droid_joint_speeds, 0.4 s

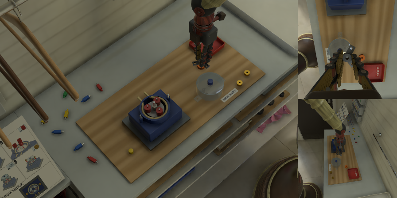R joints -14 23 30 93 1 33 -67, 574 133 200, 0 0 -100, 99 -17 0, 21. Torso joints 327. Camera -20 999 1563, 39 -38 -84, -76 -64 -7

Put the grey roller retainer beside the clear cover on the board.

[0.36, 0.04, 0.13, 0.08, 0.01, -0.23, -0.37, 0.91, 0.000]
